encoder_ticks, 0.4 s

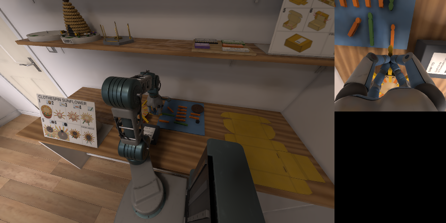R joints 56 33 1 117 0 57 -136, 156 -471 109, 0 -9 -100, 68 73 -7, 8, tips 0 -13 158, 14 0 158, 0 13 158, -14 0 158. Torso joints 500. Base. Head -78 44. Camera -43 82 676, 15 -70 -69, -98 -21 0
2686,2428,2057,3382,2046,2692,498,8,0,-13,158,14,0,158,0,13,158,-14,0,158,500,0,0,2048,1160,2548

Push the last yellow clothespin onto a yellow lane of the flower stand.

2672,2427,2048,3394,2043,2675,510,0,0,-4,154,2,0,152,0,1,152,-2,0,152,500,0,0,2048,1161,2548
